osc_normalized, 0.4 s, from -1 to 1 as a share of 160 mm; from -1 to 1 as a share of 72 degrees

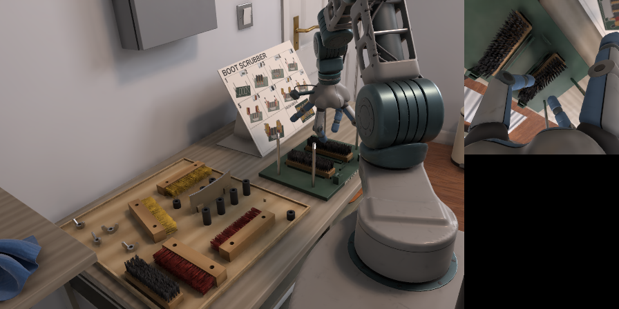R 397 -452 88, 0 -8 -100, -7 -99 8, 43, tips 0 -31 158, 124 0 138, 0 30 157, -124 0 138. Base. Camera -45 499 584, 58 -67 -47, -78 -62 -8

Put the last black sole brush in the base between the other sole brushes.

[0.070, 0.139, 0.066, 0.000, 0.003, 0.049, -0.14, 0.000, -0.182, 0.000, 0.000, 0.000, 0.000, 0.000, 0.186, 0.001, 0.000, 0.000, 0.000, 0.000, 0.000, 0.000]
